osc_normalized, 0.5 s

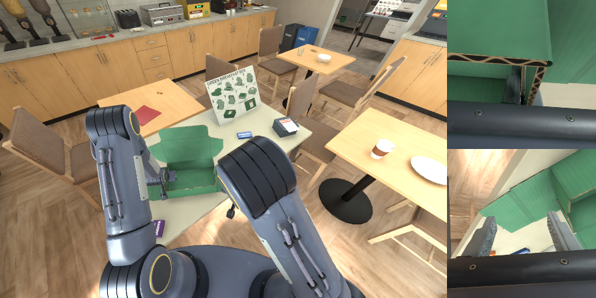R 427 27 95, 55 19 -82, 3 97 24, 64. L 479 367 18, 52 16 -84, -29 96 0, 2. Base. Camera 48 12 780, 66 10 -75, 15 -99 0

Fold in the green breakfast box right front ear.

[0.030, -0.186, -0.163, -0.074, -0.393, 0.380, -0.17, -0.003, 0.010, 0.004, -0.209, -0.054, -0.007, 1.00, 0.000, 0.000, 0.000]
